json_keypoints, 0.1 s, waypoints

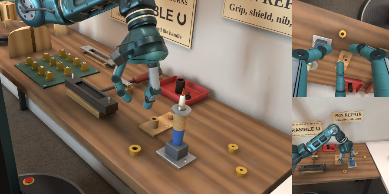R 479 -138 156, 0 0 -100, -66 75 0, 40, tips 0 -28 152, 24 14 153, -24 14 152. Base. Camera 622 -767 507, -18 86 -48, 97 23 5
{"arm": {"points": [478.9, -138.5, 275.8, 498.4, -160.7, 155.7, 459.1, -115.6, 155.9], "thumb": [0.0, -28.3, 152.3], "index": [24.5, 14.1, 152.7], "middle": [-24.4, 14.1, 152.4]}, "base": [0.0, 0.0, 0.000]}

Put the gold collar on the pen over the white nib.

{"arm": {"points": [474.9, -138.8, 246.1, 493.6, -161.9, 126.1, 454.8, -116.1, 126.2], "thumb": [0.0, -27.9, 152.0], "index": [24.5, 14.2, 152.7], "middle": [-25.3, 14.3, 152.1]}, "base": [0.2, 0.0, 0.000]}
